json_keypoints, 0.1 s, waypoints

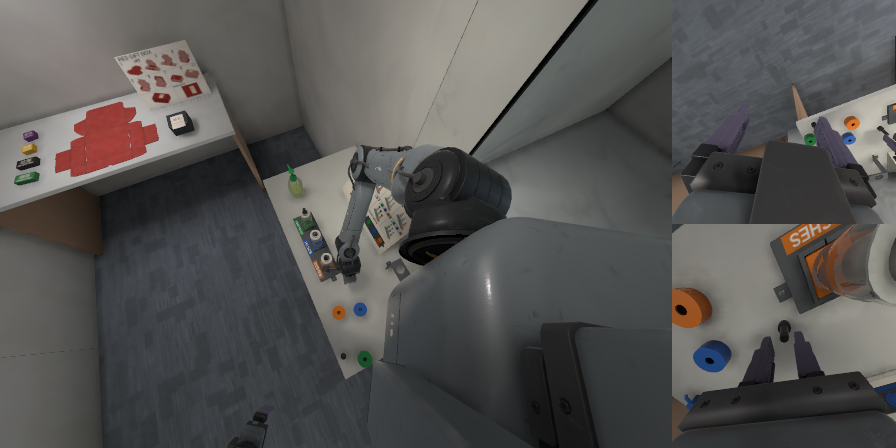R 156 -258 72, 0 0 -100, 35 -94 0, 30. L 315 235 314, 0 0 -100, 0 -100 0, 94. Base. Head -80 66. Camera 170 -58 1072, 7 -40 -91, -98 -18 0
{"right": {"points": [156.6, -258.2, 191.5, 147.5, -234.6, 71.6, 165.2, -281.4, 71.4]}, "left": {"points": [314.6, 235.2, 434.5, 314.6, 178.2, 314.4, 314.6, 292.2, 314.5]}, "base": [0.0, 0.0, 0.000], "head": [-1.394, 1.153]}

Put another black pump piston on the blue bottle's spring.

{"right": {"points": [155.3, -258.7, 177.5, 147.9, -234.6, 57.6, 165.7, -281.3, 57.5]}, "left": {"points": [314.5, 235.0, 433.8, 314.5, 178.0, 313.8, 314.5, 292.0, 313.8]}, "base": [0.5, 0.0, -0.001], "head": [-1.392, 1.153]}
